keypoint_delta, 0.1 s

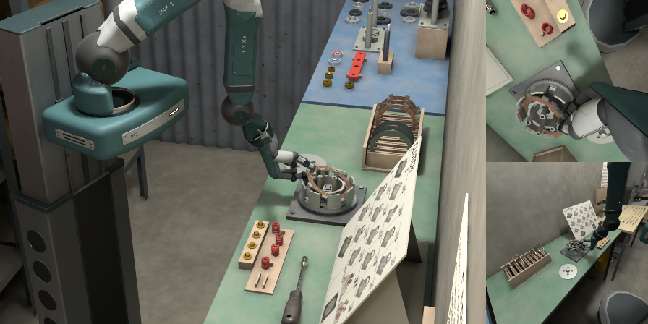R 138 954 1600, 96 28 8, -29 95 7, 0, tips 15 38 124, 17 57 126, 6 45 63. Base. Camera 1041, -1 50 86, 100 2 0

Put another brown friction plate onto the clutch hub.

R500500500501496500498504500t500495500i499505500m500499504 B500500500
